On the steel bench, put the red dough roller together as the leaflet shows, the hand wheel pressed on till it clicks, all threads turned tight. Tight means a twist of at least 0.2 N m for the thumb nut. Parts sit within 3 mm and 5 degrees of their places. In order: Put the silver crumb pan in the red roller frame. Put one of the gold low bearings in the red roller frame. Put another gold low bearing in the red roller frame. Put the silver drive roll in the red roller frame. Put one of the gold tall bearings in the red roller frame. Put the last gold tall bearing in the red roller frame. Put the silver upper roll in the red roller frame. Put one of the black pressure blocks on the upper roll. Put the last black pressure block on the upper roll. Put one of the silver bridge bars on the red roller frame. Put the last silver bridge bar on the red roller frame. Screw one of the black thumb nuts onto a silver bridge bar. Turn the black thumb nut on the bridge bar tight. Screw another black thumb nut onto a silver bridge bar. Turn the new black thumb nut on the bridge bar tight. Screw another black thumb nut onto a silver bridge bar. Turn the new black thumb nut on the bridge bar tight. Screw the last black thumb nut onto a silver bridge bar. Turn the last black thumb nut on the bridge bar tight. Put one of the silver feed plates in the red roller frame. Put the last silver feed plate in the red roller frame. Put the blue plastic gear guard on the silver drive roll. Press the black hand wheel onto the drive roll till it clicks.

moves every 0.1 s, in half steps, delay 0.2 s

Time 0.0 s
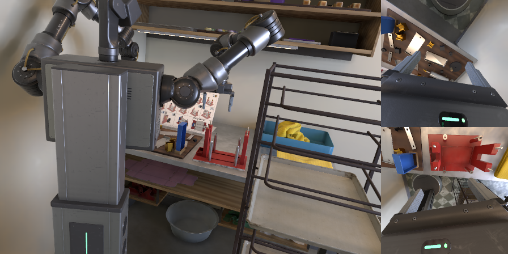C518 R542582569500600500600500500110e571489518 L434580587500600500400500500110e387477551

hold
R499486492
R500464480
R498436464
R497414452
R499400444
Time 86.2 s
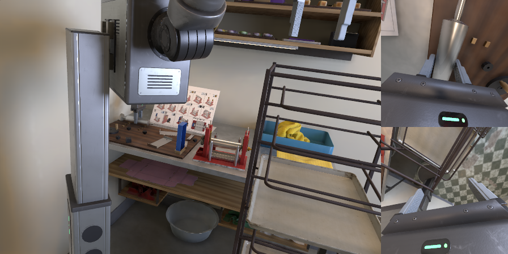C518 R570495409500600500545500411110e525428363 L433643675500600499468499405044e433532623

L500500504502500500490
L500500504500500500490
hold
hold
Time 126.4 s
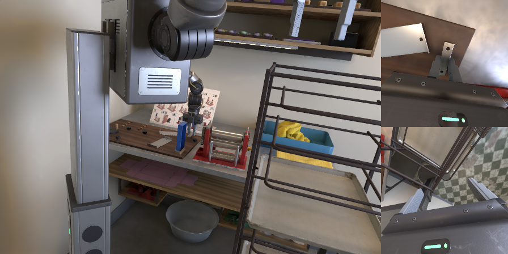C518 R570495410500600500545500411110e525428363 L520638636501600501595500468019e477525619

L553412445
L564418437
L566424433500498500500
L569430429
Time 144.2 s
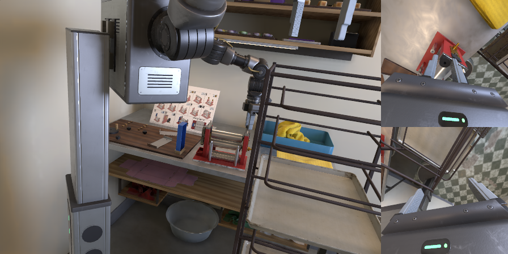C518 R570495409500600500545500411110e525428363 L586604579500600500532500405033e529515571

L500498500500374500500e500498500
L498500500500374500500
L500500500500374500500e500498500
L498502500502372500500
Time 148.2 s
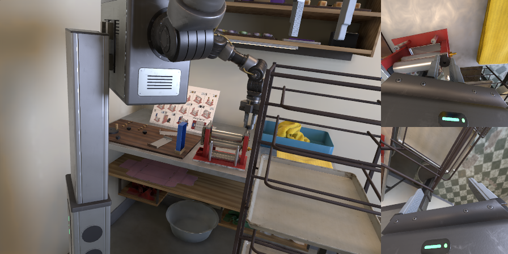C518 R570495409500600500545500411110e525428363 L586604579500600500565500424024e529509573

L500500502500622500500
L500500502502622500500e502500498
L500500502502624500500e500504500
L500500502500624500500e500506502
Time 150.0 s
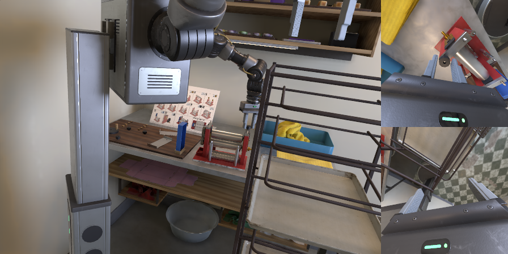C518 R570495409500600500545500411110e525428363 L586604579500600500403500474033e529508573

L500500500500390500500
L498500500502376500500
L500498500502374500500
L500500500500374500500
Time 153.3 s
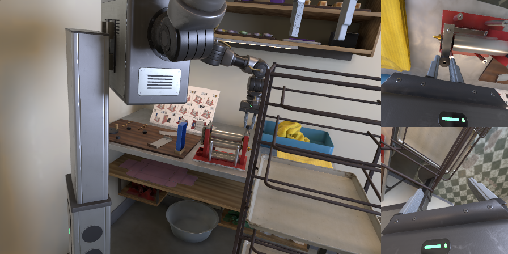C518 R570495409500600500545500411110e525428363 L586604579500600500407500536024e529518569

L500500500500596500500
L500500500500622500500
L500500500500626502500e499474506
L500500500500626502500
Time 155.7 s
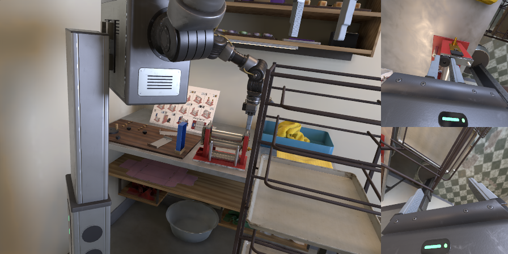C518 R570495409500600500545500411110e525428363 L586604579500600500451500413024e529509573

L500500500500618500500
L500500500500578502500
L500500500500534502500
hold
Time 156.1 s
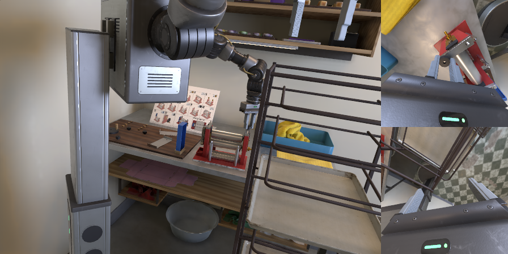C518 R570495409500600500545500411110e525427363 L586604579500600500404500471024e529508573

hold
L500500500500500500510
L500500500500500500509
hold
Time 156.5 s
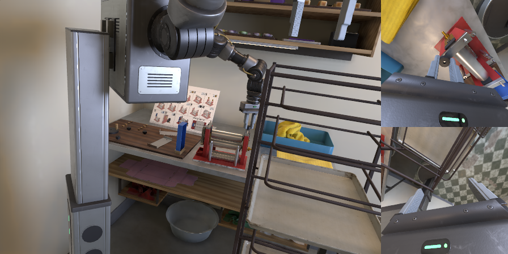C518 R570495409500600500545500411110e525427363 L586604579500600500404500472028e529508573

hold
L498500500500492500500
L500500500500452500500
L500500500500406500500
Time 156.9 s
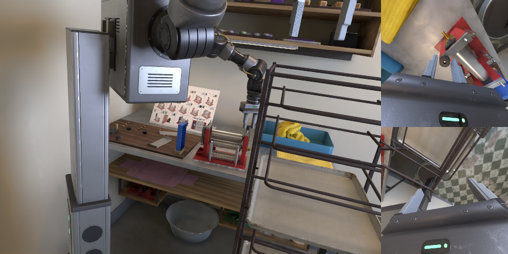C518 R570495409500600500545500411110e525427363 L586604579500600500404500471033e529508573

L500500500500380500500
L500500500500374500500
L498500500500374500500
L500500500500374500500
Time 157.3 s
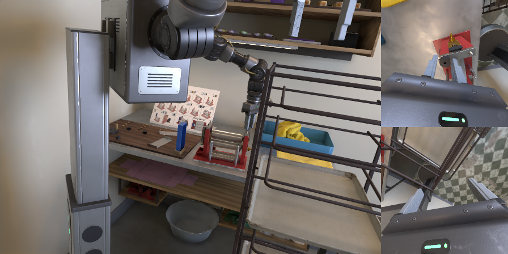C518 R570495409500600500545500411110e525427363 L586604579500600500458500409033e529512571

L498500500502374500500e501516494
L498500500502374500500e500506500
L500500500502374500500e498498502
L500498500500374498500
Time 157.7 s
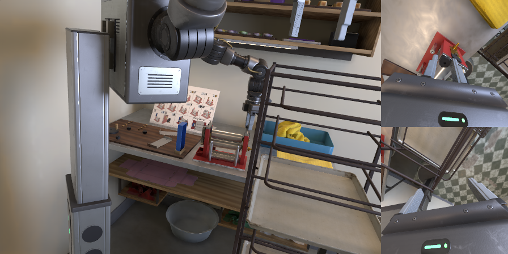C518 R570495409500600500545500411110e525428363 L586604579499600500542501409033e529515570

L500500498500374498500e502502502
L498498500500374500500e498500496
L500500500500374500500e503498494
L500500500500374500500e498500498
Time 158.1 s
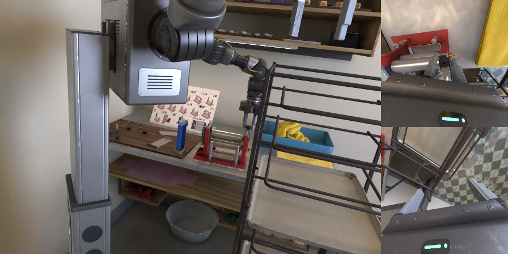C518 R570495409500600500545500411110e525428363 L586604579499600500596501473033e529515570

L500500500500374500500e500498500
L500500500500372500500
L500500500502374500500e498498500
L498500500500372500500
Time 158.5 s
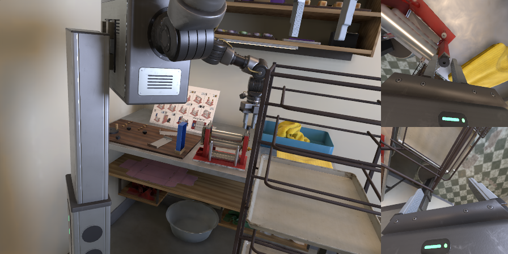C518 R570495409500600500545500411110e525428363 L586604579499600500588501547033e529516570

L498500500500372498500e497500510
L498500500500374498500e499500506
L500500500500374500500e500496498
L500500500500374500500
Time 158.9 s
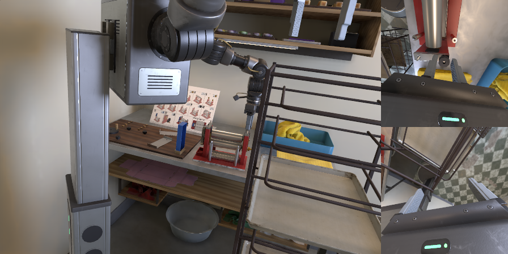C518 R570495409500600500545500411110e525428363 L586604579500600500510500599033e529516571

L500498500500374500500e500500500
L498500500500374500500
L500500502502374500500e500502496
L500500500500380500467
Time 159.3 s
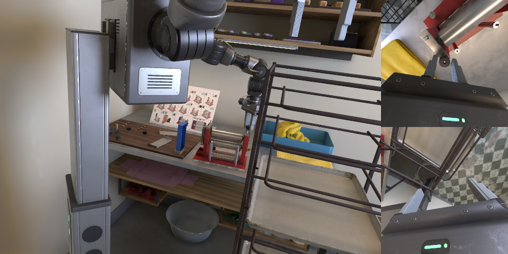C518 R570495409500600500545500411110e525428363 L586604579500600500431500572033e529516570

L500498500500422498500
L498500500500466498500
hold
hold
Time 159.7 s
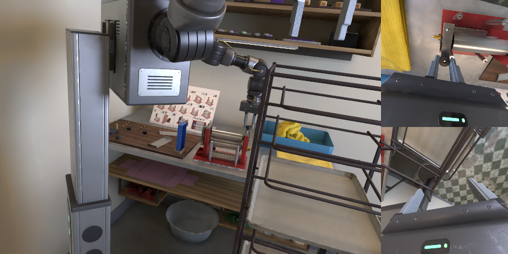C518 R570495409500600500545500411110e525428363 L586604579500600500406500534024e529517571

hold
L500500498500548502500
L500500498500598502500
L500500498500626502500
L498500500500628502500
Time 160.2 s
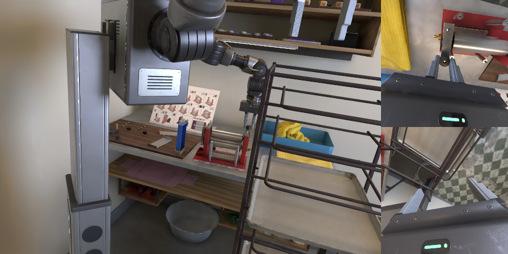C518 R570495409500600500545500411110e525428363 L586604579500600500414500552024e529516571

L498500500500628502500
L498500500500626502500
L498502500500626502500
L498502500500626502500
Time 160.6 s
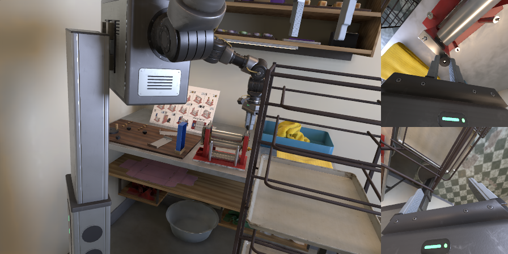C518 R570495409500600500545500411110e525428363 L586604579500600500496500600024e529513572

L498502502500628502500
L498502502500628502500e500488498
L498502502500628502500e500498496
L498502504500626502500e500504496
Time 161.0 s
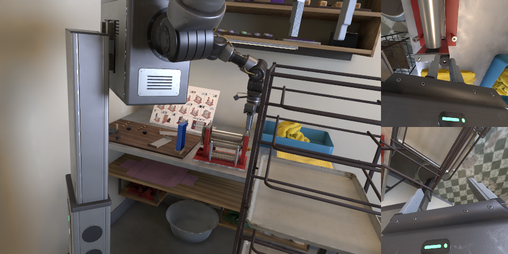C518 R570495409500600500545500411110e525428363 L586604579500600500575500567024e529509573

L498502504500626502500e501502494
L498502504500626500500e502506498
L500502504500628500500e500504498
L500502504500628500500e502502500
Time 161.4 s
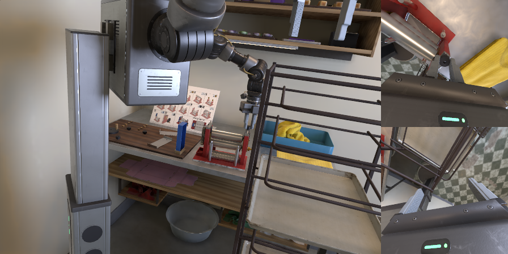C518 R570495409500600500545500411110e525428363 L586604578500600500600500497024e529509573

L500502504500628500500e502504500
L500502504500628500500e502506498
L502502504500628500500
L502502504500628500500e502496500
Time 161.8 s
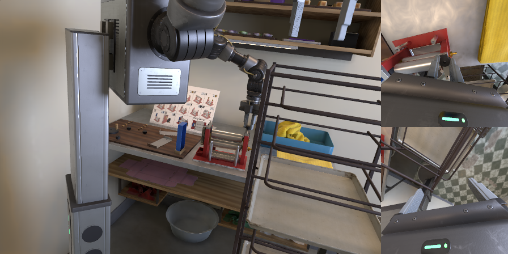C518 R570495409500600500545500411110e525428363 L586604579499600500562500421024e529510572

L502502502500628500500e500504500
L502502502500628500500e500502502
L502502502500628500500e500500500
L502502502500628500500e502506498
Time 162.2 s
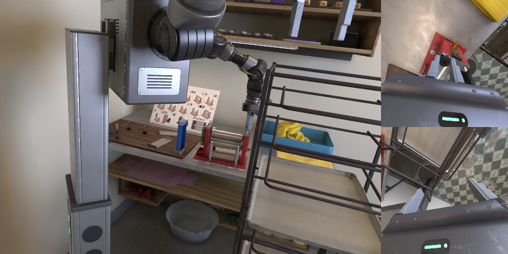C518 R570495409500600500545500411110e525428363 L586604579499600500479500402024e529509573

L502502500500628500500
L502502500500618502500e502498496
L502502500500580502500
L500500500500534500500
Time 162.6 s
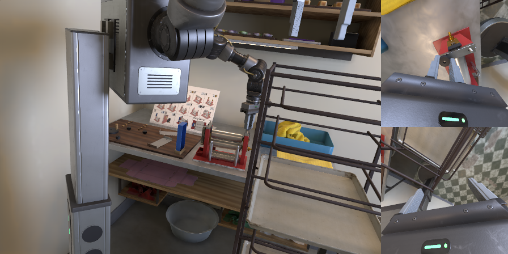C518 R570495409500600500545500411110e525428363 L586604579500600500412500453024e529508573

hold
hold
hold
L500500498500500500510
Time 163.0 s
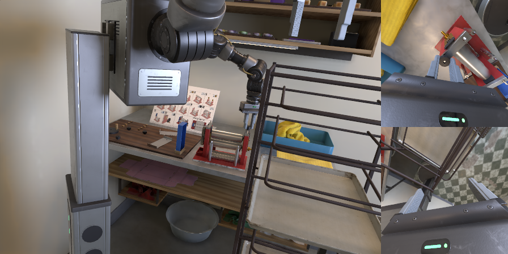C518 R570495409500600500545500411110e525428363 L586604579500600501403500477024e529508573

L500500498500500500509
hold
hold
L500500500500474500500
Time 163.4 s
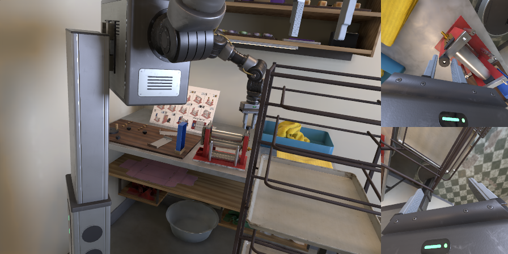C518 R570495409500600500545500411110e525428363 L586604579500600501403500477033e529508573

L500500502500430500500
L500500502500394500500
L500500500500380500500
L500500500500378500500
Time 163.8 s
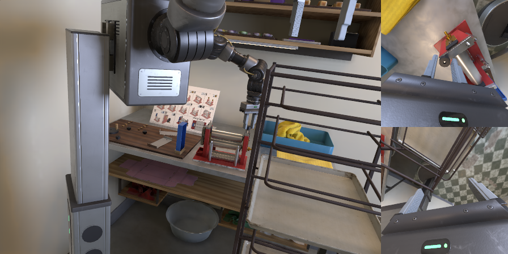C518 R570495409500600500545500411110e525428363 L586604579500600500419500441033e529511573

L500500500500378500500
L500500500502378500500
L498500500502380500500e499510490
L498500500502380498500e500502500
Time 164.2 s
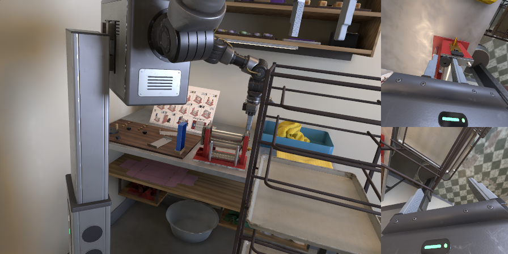C518 R570495409500600500545500411110e525428363 L586604579499600500491500400033e529515570

L500500500500380498500e498500504
L500502498500378500500e500498498
L500500500500378500500
L500498500500378500500e500496500
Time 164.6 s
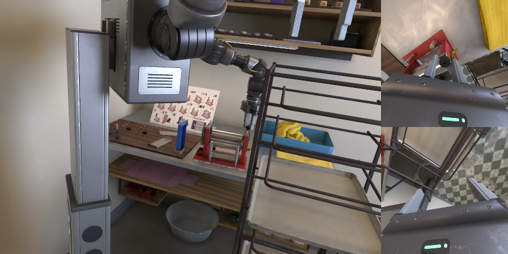C518 R570496409500600500545500411110e525428363 L586605579499600500567500426033e529516570

L498500500500378500500
L500500500502378500500e500496500
L498500500502378500500
L500500500500378500500e498496502
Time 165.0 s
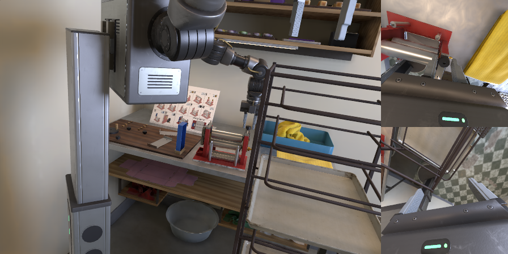C518 R570495409500600500545500411110e525428363 L586605579499600500599501511033e529516570

L500500500500376498500
L500500500500378498500e498502504
L498500500500378500500e498498500
L498500500500380500500
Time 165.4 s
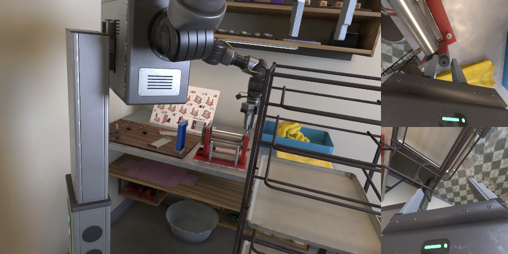C518 R570495409500600500545500411110e525428363 L586605579500600500566500575033e529516570

L500500500500378500500e500500498
L500500500500376500500
L500498500500378500500e498496502
L498500498500404500467
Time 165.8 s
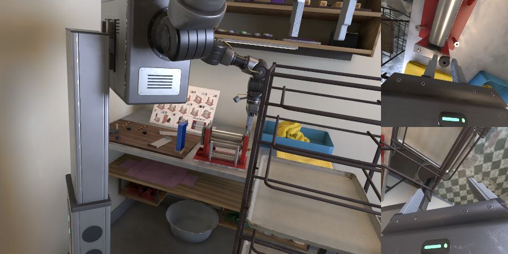C518 R570495409500600500545500411110e525428363 L586605579500600500488500599033e530516569

L498500502502448500500
L500500500500484500500
hold
hold
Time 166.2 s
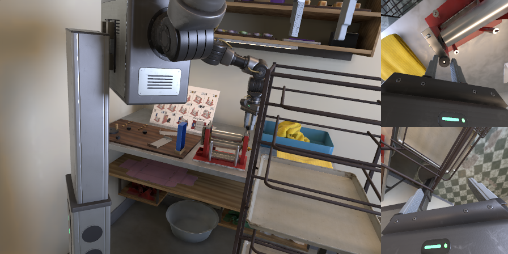C518 R570495409500600500545500411110e525428363 L586605579499600500448499585024e530516569

hold
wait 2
L500500502500544500500
L500500500500588500500
L500500500500612500500
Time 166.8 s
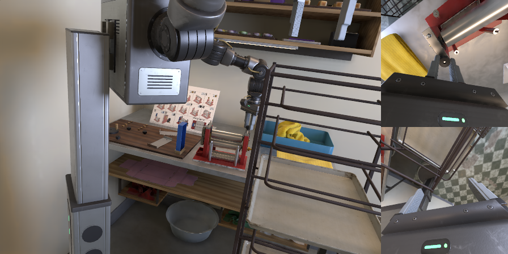C518 R570495409500600500545500411110e525428363 L586605579499600500450499586024e530516569

L500500502498616500500
L500500502498618500500
L498500502500618500500
L498500502500616500500
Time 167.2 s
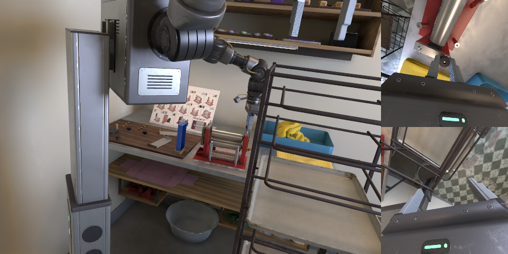C518 R570495409500600500545500411110e525428363 L586605579500600500523500597024e529513572

L498500502500616502500e500490498
L500500502500616502500
L500500502500616502500e501496494
L500500502500616502500e502498496
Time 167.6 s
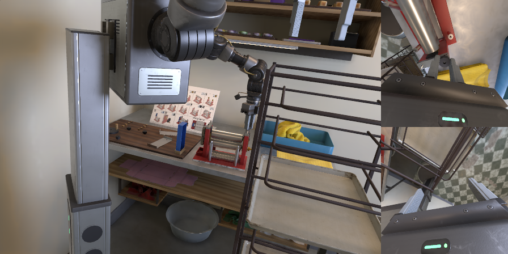C518 R570495409500600500545500411110e525428363 L586605579500600500586500551024e529510572

L500500502500616502500e500502496
L500500502500616502500e501502494
L500500502500616502500e501502494
L500500502500616500500e502506498
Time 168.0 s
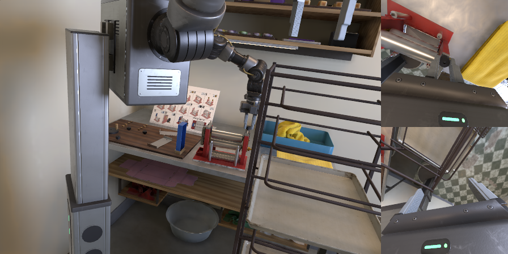C518 R570495409500600500545500411110e525428363 L586605579500600500594500465024e529509573

L500500502500616500500
L500500502500616500500e502500500
L500500502500610500500e500506500
L500500502500574500500
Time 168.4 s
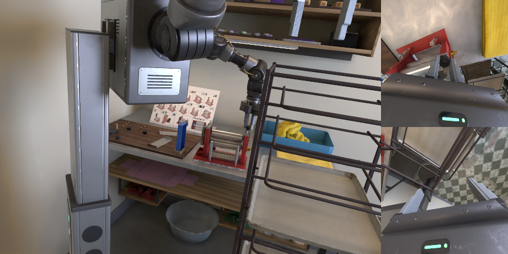C518 R570495409500600500545500411110e525428363 L586605579499600500550500413024e529509572

L500500502500534500500
hold
hold
L500500502500502500510
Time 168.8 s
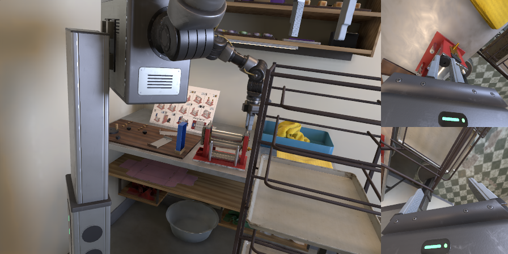C518 R570495409500600500545500411110e525428363 L586605579500600500511500401024e529510572

L500500502500502500509
hold
hold
L500496500
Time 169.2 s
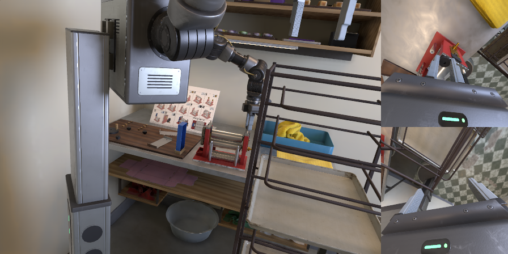C518 R570495409500600500545500411110e525428363 L586605579500600500510500400033e529510572

L500476498500498500500
L494458501500494500500
L471454513500476500500
L442462526500458500505
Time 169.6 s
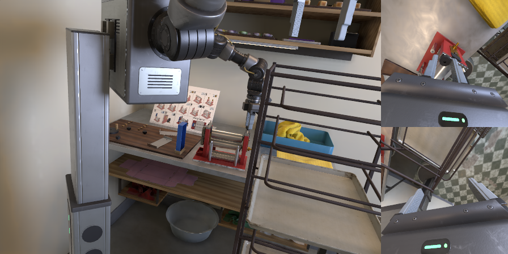C518 R570495409500600500545500411110e525428363 L586601579500600500511500401033e528507574

L415476538500442500500
L400490546500434500500
L390504549500430500500
L390512549498428500500
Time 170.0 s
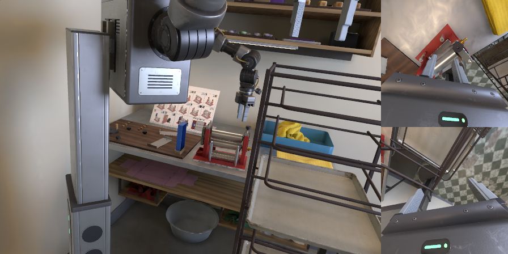C518 R570495409500600500545500411110e525428363 L569595587500600501550501414038e516501594

L392516547498428500500
L392518547498430500500
L392522545500430502500
L392522547500430502500
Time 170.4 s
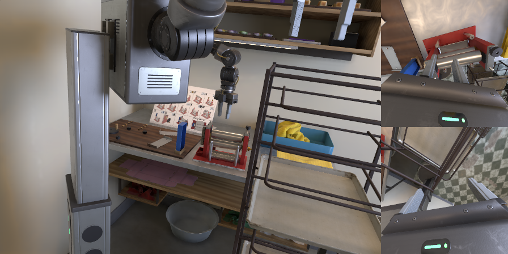C518 R570495409500600500545500411110e525428363 L547599596500600500585500447038e497505612

L392526547500428500500
L396526548500430500500e400516544
L394528547498430500500e397512538
L396528544498430500500
